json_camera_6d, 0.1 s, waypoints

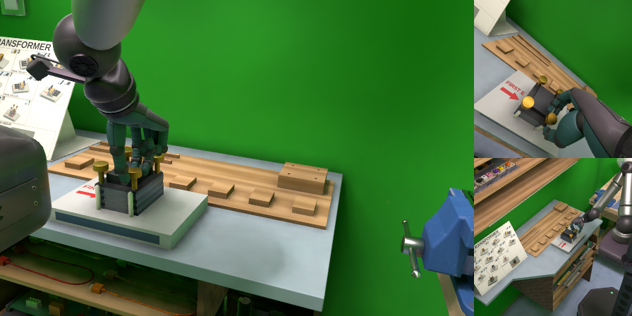R -172 22 639, -6 94 34, 29 -31 91, 30, tips 15 24 124, 24 69 126, 6 70 125, -10 41 66, -21 39 59. Base. Camera 361, 6 -94 -34
{"arm": {"position": [-0.172, 0.022, 0.639], "rotation": [-0.955, -0.155, 0.252, 0.289, -0.312, 0.905], "gripper": 0.030, "thumb": [0.015, 0.024, 0.124], "index": [0.024, 0.069, 0.126], "middle": [0.006, 0.070, 0.125], "ring": [-0.010, 0.041, 0.066], "little": [-0.021, 0.039, 0.059]}, "base": [0.000, 0.000, 0.000]}

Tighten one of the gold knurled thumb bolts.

{"arm": {"position": [-0.170, 0.021, 0.640], "rotation": [-0.994, -0.032, -0.105, -0.087, -0.354, 0.931], "gripper": 0.030, "thumb": [0.015, 0.024, 0.124], "index": [0.024, 0.068, 0.125], "middle": [0.006, 0.070, 0.125], "ring": [-0.010, 0.042, 0.065], "little": [-0.021, 0.039, 0.059]}, "base": [-0.001, -0.001, 0.000]}
